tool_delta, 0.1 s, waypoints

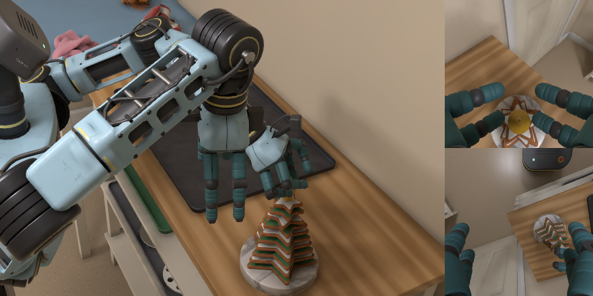R 17 543 629, 0 100 0, -12 0 99, 112, tips 19 -66 131, 19 66 131, -19 66 131, -19 -66 131. L 174 689 789, 71 67 -22, -29 0 -96, 29, tips 19 23 109, 19 -22 110, -19 -23 111, -19 22 110. Base. Camera 912, 2 61 79, 100 -4 0

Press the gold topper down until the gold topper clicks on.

R501500499500500500500 L496501502501501500505t500502500i500497500m500497498r500505500 B500500500
